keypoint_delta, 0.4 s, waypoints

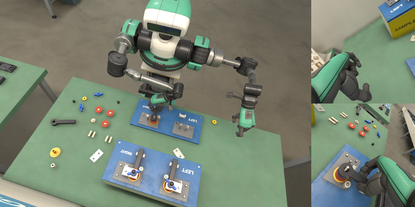R 79 926 526, 5 99 -9, -96 7 26, 16, tips 15 30 124, 24 61 126, 7 62 125, -10 43 56, -22 42 51. L 474 817 375, -1 100 0, 0 0 100, 31, tips 16 -15 108, 16 -79 108, 7 -44 74, -10 -40 66, -22 -39 60. Base. Camera 990, 7 85 52, 100 -8 0

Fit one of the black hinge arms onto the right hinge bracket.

R499501498486502509514499501t502522493i498488496m499490496r500500500l501499501 L500500500500500496500500505t500500500i500500500m500500500r500500499l500500500
